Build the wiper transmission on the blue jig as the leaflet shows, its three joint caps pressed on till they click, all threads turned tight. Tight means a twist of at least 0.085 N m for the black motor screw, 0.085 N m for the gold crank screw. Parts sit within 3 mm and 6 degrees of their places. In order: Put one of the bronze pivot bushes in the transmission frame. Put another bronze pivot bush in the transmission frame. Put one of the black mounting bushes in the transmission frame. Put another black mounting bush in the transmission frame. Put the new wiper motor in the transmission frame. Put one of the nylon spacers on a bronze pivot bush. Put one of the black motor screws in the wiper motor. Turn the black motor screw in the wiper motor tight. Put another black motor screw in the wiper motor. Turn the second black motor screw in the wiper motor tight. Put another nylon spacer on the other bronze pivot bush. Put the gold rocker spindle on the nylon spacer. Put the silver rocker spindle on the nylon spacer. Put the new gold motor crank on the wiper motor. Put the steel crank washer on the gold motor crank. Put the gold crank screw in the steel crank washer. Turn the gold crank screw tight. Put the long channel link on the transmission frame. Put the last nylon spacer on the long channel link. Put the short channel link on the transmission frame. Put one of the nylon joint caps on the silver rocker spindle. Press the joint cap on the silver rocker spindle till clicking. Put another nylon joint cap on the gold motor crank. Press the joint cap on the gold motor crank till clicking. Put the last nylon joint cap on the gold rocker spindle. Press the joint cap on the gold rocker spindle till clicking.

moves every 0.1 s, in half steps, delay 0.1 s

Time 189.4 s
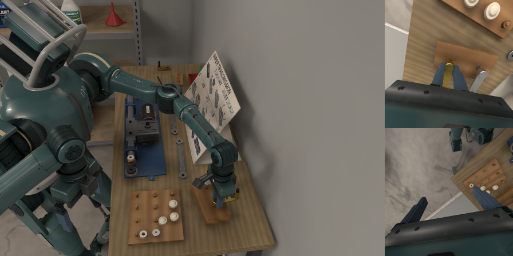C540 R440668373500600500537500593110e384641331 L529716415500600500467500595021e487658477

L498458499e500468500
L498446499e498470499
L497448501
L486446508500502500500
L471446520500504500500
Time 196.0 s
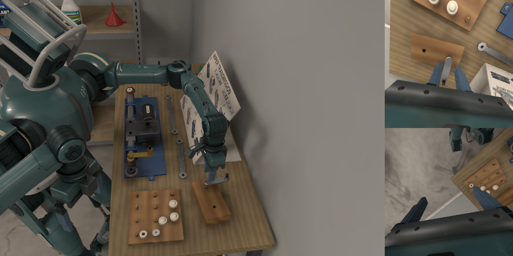C540 R440668373500600500537500593110e384642331 L522706434500600500468500595030e495650504

hold
L500504500
L501522498
L503540499
L503546499
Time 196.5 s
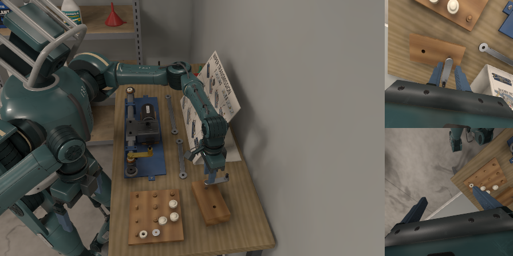C540 R440668373500600500537500593110e384642331 L522709434500600500468500595030e495651504

L500542500e501514498
L498526499
hold
hold
L500498500500500500470
hold
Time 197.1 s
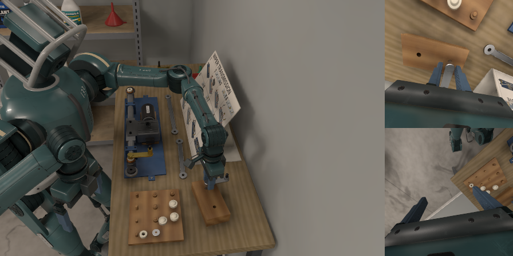C540 R440668373500600500537500593110e384642331 L522716434500600500468500595030e495655504

hold
hold
hold
hold
L500480500
L500460500
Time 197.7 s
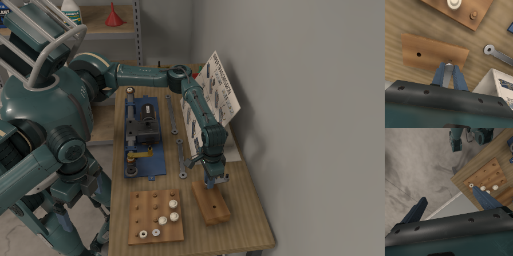C540 R440668373500600500537500593110e384642331 L522716434500600500468500595021e495655504

L500450500
L499450502500502500500
L491444506500508500500
L479442515500516500500
L454450533501524498500e499466544
